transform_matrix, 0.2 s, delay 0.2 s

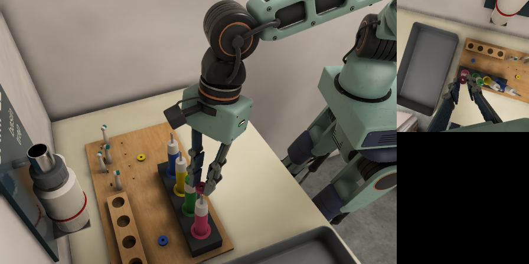R 511 316 235, 14 15 -98, 74 -67 0, 21. Base. Camera 557 667 721, -7 -70 -71, -99 10 0
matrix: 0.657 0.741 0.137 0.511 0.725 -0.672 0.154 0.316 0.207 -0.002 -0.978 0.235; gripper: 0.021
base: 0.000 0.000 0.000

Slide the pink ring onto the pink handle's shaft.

matrix: 0.659 0.740 0.134 0.510 0.724 -0.673 0.152 0.316 0.202 -0.003 -0.979 0.223; gripper: 0.016
